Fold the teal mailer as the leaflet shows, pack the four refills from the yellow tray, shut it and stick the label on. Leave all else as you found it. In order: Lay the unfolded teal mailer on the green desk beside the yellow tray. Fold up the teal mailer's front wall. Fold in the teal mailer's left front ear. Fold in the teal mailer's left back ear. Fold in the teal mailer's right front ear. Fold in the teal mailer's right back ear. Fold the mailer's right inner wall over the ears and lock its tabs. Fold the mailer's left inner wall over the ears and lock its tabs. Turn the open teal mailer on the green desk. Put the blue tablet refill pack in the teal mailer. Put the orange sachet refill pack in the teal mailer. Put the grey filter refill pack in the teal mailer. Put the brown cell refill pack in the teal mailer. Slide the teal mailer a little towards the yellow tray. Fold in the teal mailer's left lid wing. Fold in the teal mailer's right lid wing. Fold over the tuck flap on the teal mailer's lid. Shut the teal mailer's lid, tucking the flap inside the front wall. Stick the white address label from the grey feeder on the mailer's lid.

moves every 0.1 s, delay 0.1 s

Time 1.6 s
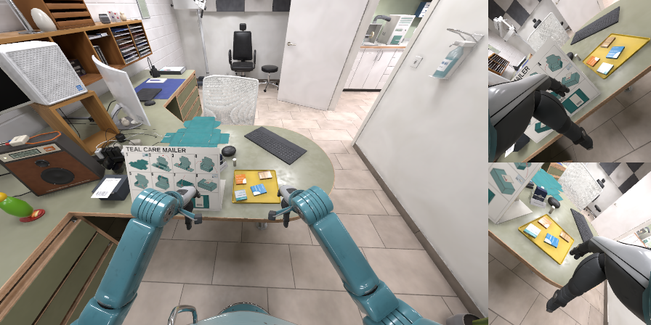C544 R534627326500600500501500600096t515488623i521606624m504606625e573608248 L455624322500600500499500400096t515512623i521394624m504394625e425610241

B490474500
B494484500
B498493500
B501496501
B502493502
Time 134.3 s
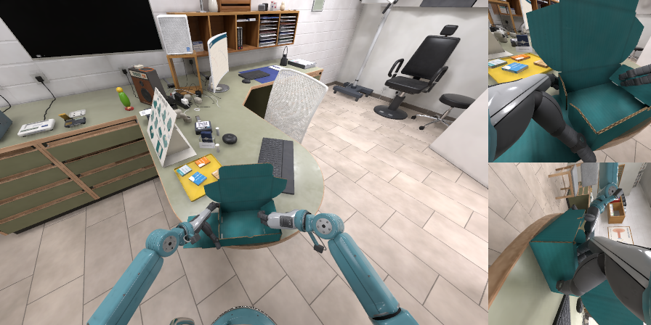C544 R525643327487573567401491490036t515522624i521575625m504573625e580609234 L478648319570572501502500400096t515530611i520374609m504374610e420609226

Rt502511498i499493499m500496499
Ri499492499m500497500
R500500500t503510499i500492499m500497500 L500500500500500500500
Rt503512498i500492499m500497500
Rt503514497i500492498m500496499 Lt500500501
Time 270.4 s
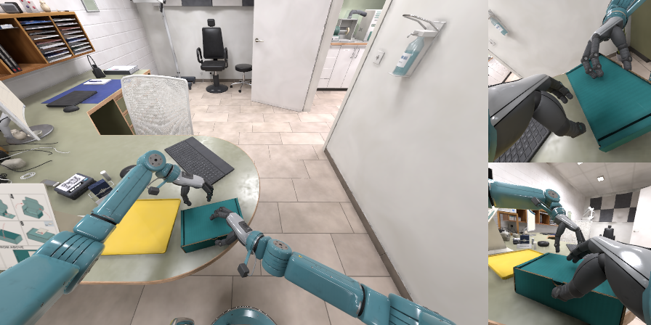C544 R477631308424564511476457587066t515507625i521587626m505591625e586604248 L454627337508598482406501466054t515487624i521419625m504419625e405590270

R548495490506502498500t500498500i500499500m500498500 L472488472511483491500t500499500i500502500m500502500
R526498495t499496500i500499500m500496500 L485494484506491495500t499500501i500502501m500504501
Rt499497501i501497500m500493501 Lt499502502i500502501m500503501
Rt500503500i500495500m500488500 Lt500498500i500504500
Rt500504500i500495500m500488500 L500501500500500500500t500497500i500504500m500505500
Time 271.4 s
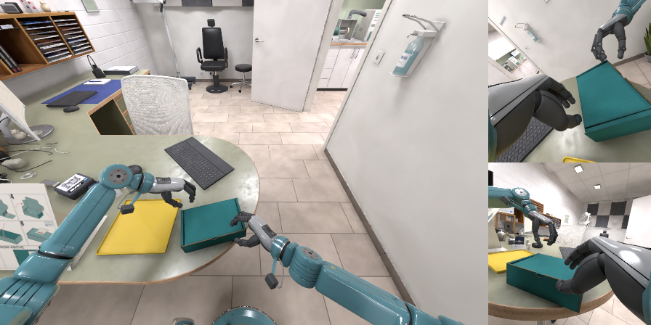C544 R493629306426565516477453585036t515521625i521572626m505572625e595602240 L446623330520598496415516450027t516473624i521432625m504431625e396593255

R530496493505502499500i500501500 L484488484507489495500
R547495489506502498500 L475485475511484492500t500501500
R556495488507502498500 L470485469514481489500
R561496489507503498500 L468486466515479488500e502504417
R562496488507503498500 L467487465515478488500e518505418
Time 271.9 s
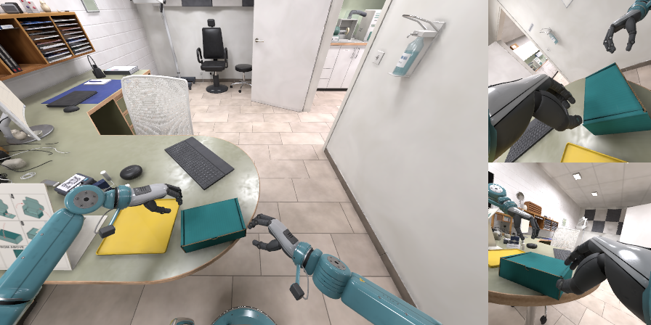C544 R514627302428565525478445581034t515522625i521571626m504572625e608594222 L435616319531593519433536435028t515475624i521431626m504432625e390594223

R563496488507503498500 L467488465514478488500e532504423
R563497488507503497500 L467488465514478488500e543502430
R563498488507504497500 L467488465515478488500e552502439
R563497489507504497500 L467489465515478489500e559502450
R563497489507503498500 L468489465514478489500e557497459
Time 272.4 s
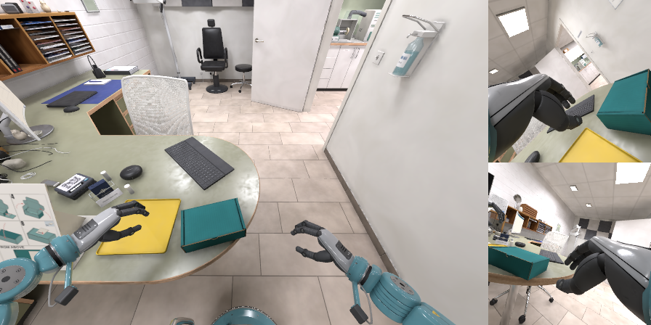C544 R547625296433564536480437575034t515522625i521572626m504572625e611583199 L419609302535575556472565430028t515475624i521431626m504432625e413595189

R562497489507503498500 L469489466514478488500e550491466
R545498492505503498500 L477493476511484491500e534492478
R520499496 L489498489505492496500
hold
hold
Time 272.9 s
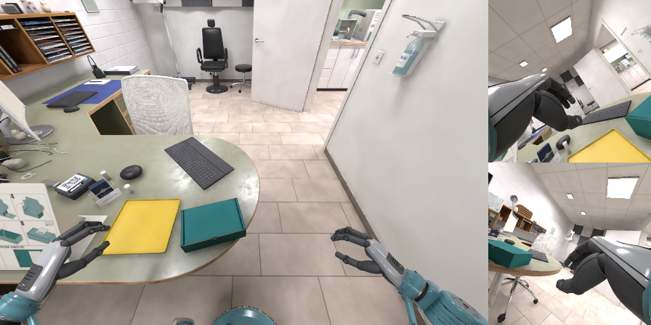C544 R568623292436563544480431570034t515522625i521572626m504572625e611579193 L407604291527560576499579438028t515475624i521431626m504432625e428592179

hold
L500500500 B498504500
B494514500
B489527499
B485539499
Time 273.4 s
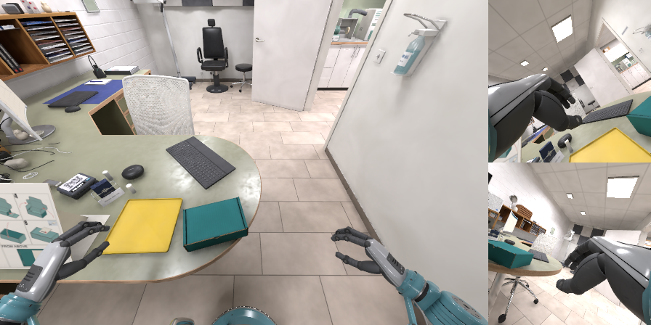C544 R568623292436563544481431570034t515522625i521572626m504572625e610579193 L407604291526560576499579438028t515475624i521431626m504432625e427592179

B481548499
B479554498
R500500500 B477557498
B477556498
B479553499
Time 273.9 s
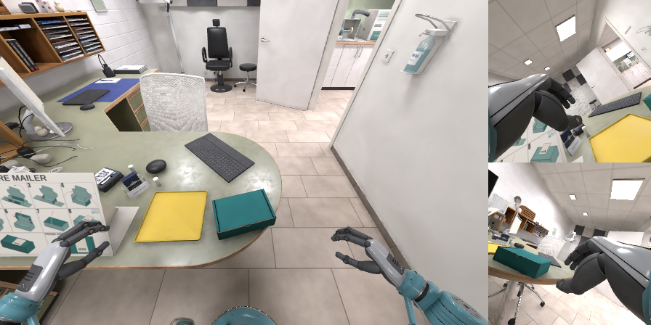C544 R568623292436563544481431570034t515522625i521572626m504572625e611579193 L408604291527560576499579438028t515475624i521431626m504432625e428592180

B482547499
B485538499
B489526499
B494514500
B499505500
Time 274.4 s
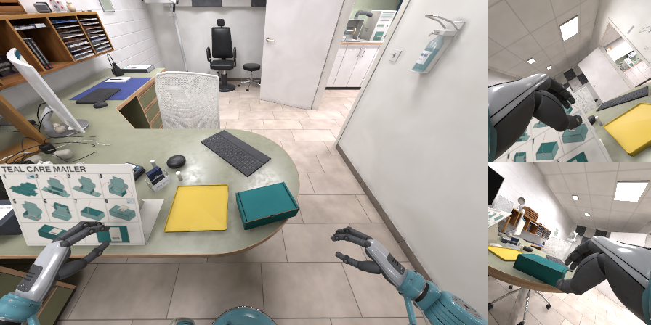C544 R569623292436563544481431570034t515522625i521572626m504572625e611579193 L408604291527559576499579438028t515475624i521431626m504432625e428592180

B501506500
B501513500
B500523500
B500531500
B501538500
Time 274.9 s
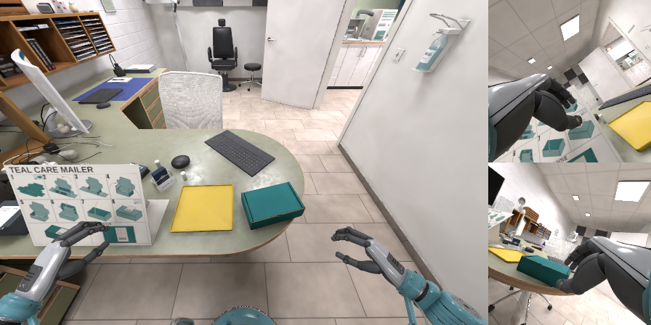C544 R568623292436563544481431570034t515522625i521572626m504572625e611579193 L407604291527560576499579438028t515475624i521431626m504432625e428592180

B501544500
B501550500
B501555500
B502559500
B502563500
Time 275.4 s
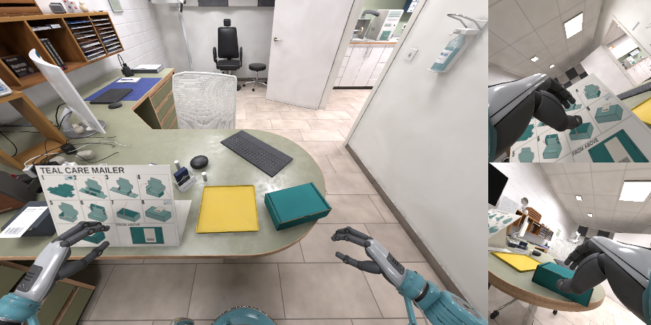C544 R568623292436563544481431570034t515522625i521572626m504572625e611579193 L407604291527560576499579438028t515475624i521431626m504432625e428592180

B502566500
B502569500
B502571500
B502571500
B502571500
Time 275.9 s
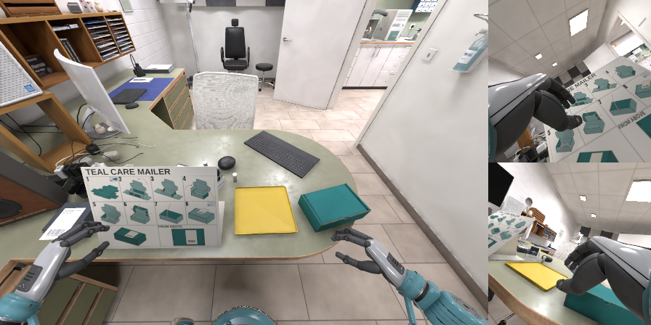C544 R568623292436563544481431570034t515522625i521572626m504572625e611579193 L407604291527560576499579438028t515475624i521431626m504432625e428592179

B502570500
B501568500
B501565500
B502562500
B502558500
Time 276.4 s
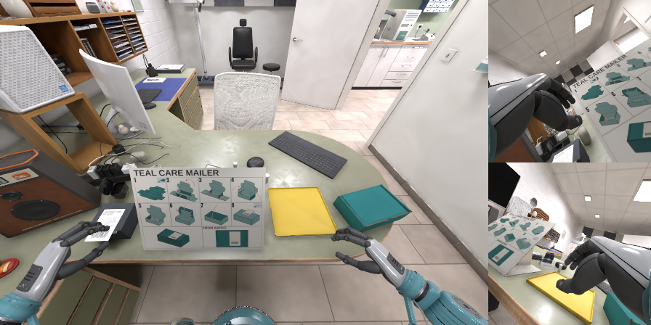C544 R568623292436563544481431570034t515522625i521572626m504572625e611579193 L407604291527560576499579438028t515475624i521431626m504432625e428592180

B501553500
B501547500
B501541500
B501535500
B501528500
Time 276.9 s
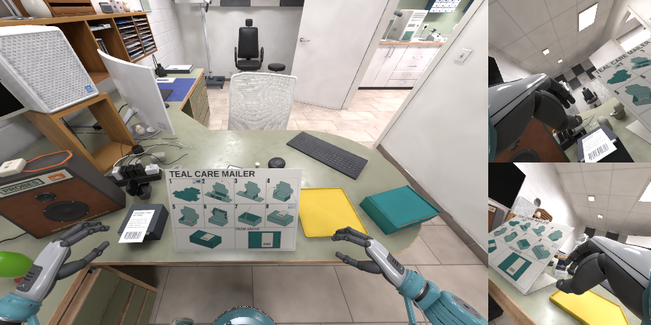C544 R568623292436563544481431570034t515522625i521572626m504572625e611579193 L408604291527560576499579438028t515475624i521431626m504432625e428592179

B501520500
B500512500
hold
hold
hold
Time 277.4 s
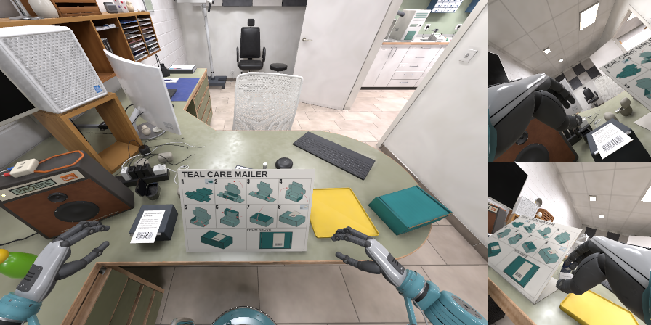C544 R568623292436563544481431570034t515522625i521572626m504572625e611579193 L407604291527560576499579438028t515475624i521431626m504432625e428592180

hold
hold
hold
hold
L505518497500499500500e505499498
L509535495500498500500e512500498
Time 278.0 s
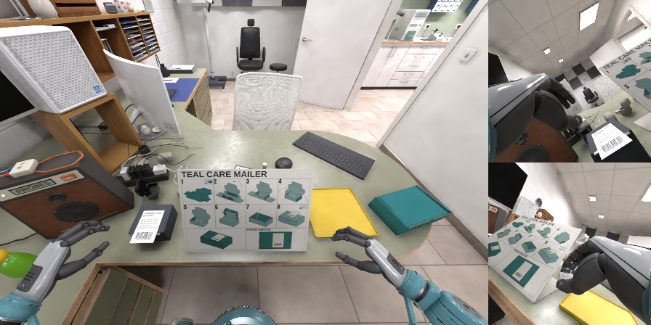C544 R568623292436563544481431570034t515522625i521572626m504572625e611579193 L408605291527560576499579438028t515475624i521431626m504432625e428592179

L511542497500497500500e515504502
L511541502500497500500e516510509
L511539509e511513514
L511533514e500512515
L507520511e496506509
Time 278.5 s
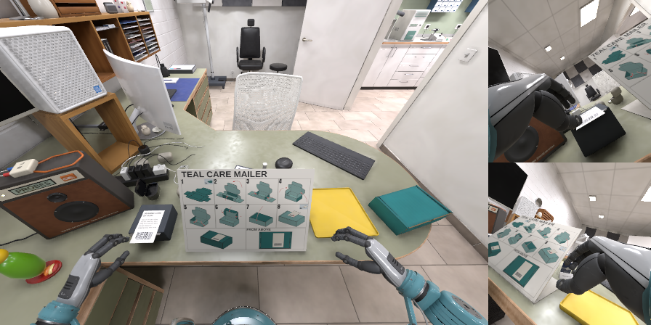C544 R568623292436563544481431570034t515522625i521572626m504572625e611579193 L413626292523559577502579439028t515475624i521431626m504432625e434597184

Le497502503
hold
hold
hold
L500500500
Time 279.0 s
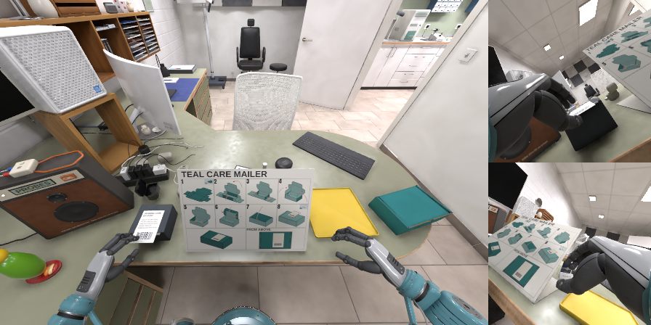C544 R568623292436563544481431570034t515522625i521572626m504572625e611579193 L414629294524560577502579438028t515475624i521431626m504432625e434598185

L501502503
L503505508
L503506511
L503505510
L503504508
L502503506
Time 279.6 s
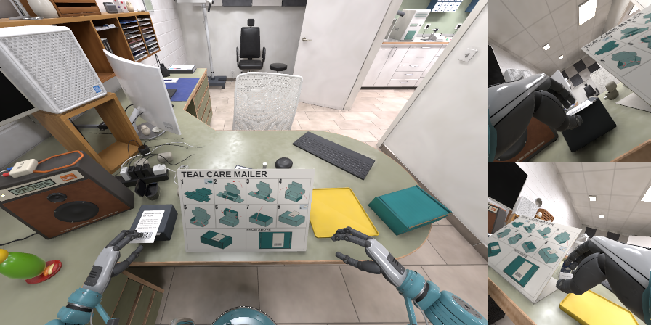C544 R568623292436563544481431570034t515522625i521572626m504572625e611579193 L416631298524560577502579438028t515475624i521431626m504432625e434600189

L501503503
hold
hold
Lt500497500i500504500m500503500
Lt500495500i500507500m500505500
Lt500495500
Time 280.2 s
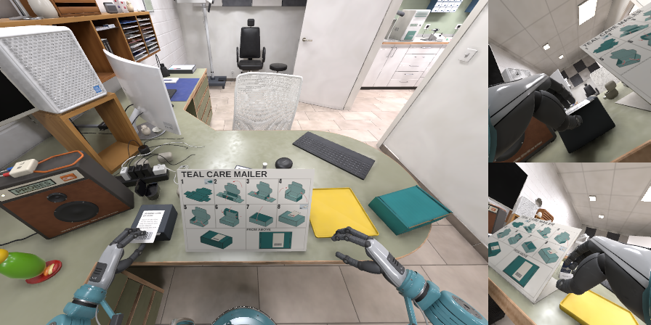C544 R568623292436563544481431570034t515522625i521572626m504572625e611579193 L416632300524560577502579438026t515474624i521433626m504433625e434601189

Lt500495500i500507499m500505500
Lt500496500i500507499m500505500
Lt500496500i500506500m500505500
Lt500496500i500504500m500505500
Lt500496500i500505500m500505500
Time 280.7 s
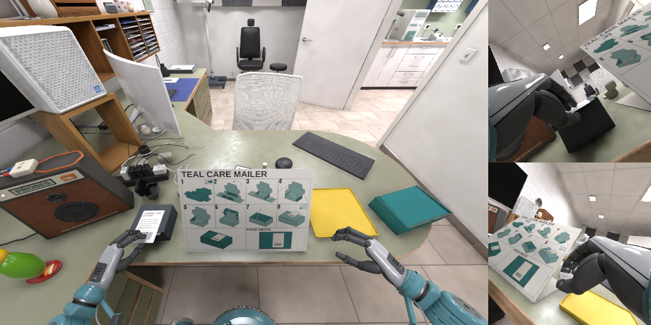C544 R568623292436563544481431570034t515522625i521572626m504572625e611579193 L416632300524560577502579438010t515467624i521443626m504441625e434601189

Lt500495500i500506500m500505500
Lt500499500i500502500m500501500
Lt501489496i499505497m500504498
Lt502480492i499511494m500507496
Lt503474488i499515492m501510494
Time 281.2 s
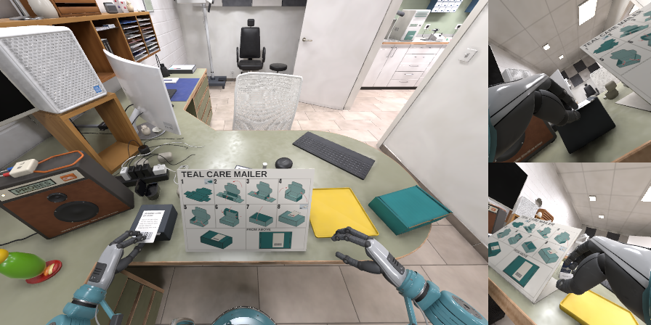C544 R568623292436563544481431570034t515522625i521572626m504572625e611579193 L416632300524559577502579439003t516463624i521448625m504442626e434601189

Lt502478490
Li498516492m501512494
Lt501480491i495515493m500511495
L501502500
L499499500
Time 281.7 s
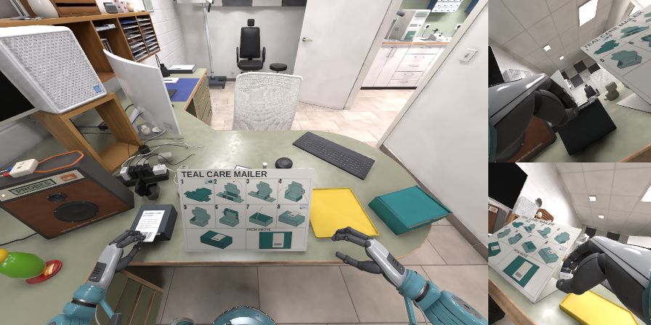C544 R568623292436563544481431570034t515522625i521572626m504572625e611579193 L416631300524559577502579439000t514459623i517449624m505444625e434601190

L498493500i503516493m500509496
L498485501e491494492
L498477501e488491490
L498467502e483489488
L499460503i502516492m500504498e477486487
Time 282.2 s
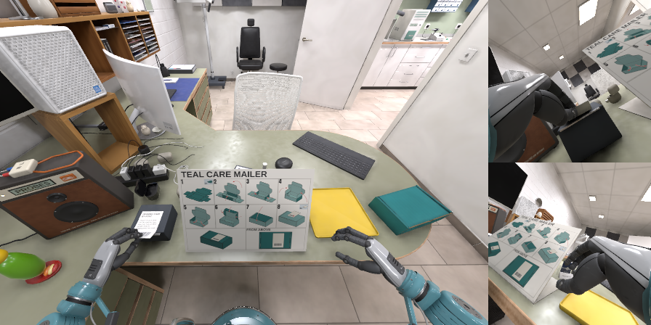C544 R568623292436563544481431570034t515522625i521572626m504572625e611579193 L416624300524560577502579438000t514459622i517449624m504448624e429597186

L500453501e471481484
L501451498e469477483
L501468497i498514493m500505497e480484489
L501488499e494495496
Le502501500
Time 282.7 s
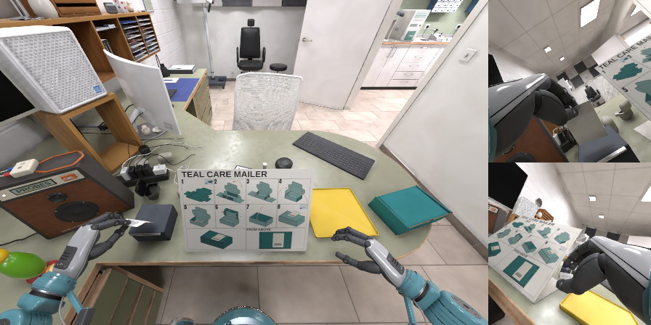C544 R568623292436563544481431570034t515522625i521572626m504572625e611579193 L416604300524560576502578438000t516459622i525451624m504446624e417589179

Li493510495m501508496
L500500500501500500500 B499499500
Lt504481492i495511494 B492496502
L500500500i499514492 B480489505
B466482508
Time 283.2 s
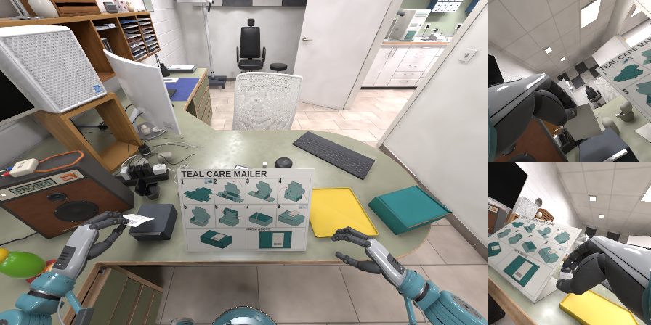C544 R568623292436563544480432570034t515522625i521572626m504572625e612579191 L416604300524559577502579439000t513458622i521450624m505446624e419589177

B456477510
B451475511
B453475511
Lt506482492i497513494 B459478509
B469483507
